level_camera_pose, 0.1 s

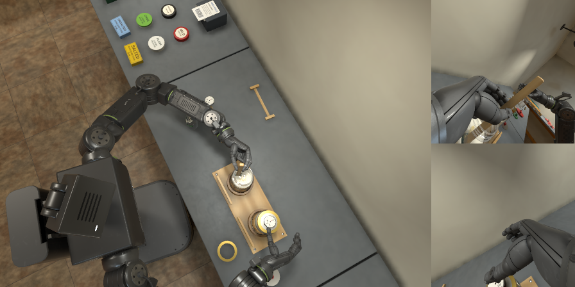R 209 929 -14, 18 45 88, 98 1 -20, 76, tips 13 -5 105, 18 83 105, 3 84 105, -11 84 102, -23 84 88. L 86 965 199, -5 1 -100, -100 2 5, 9, tips 13 -28 104, 19 -50 105, 6 -50 105, -8 -36 47, -18 -35 43. Base. Camera 2009, 0 96 28, 100 0 0
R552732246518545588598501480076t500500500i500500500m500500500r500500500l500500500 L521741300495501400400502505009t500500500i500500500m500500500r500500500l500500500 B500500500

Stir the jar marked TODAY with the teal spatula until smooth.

R552732246518545588598502479076t500499500 L526741294495491401400502505000t503478491i499513495m499508496
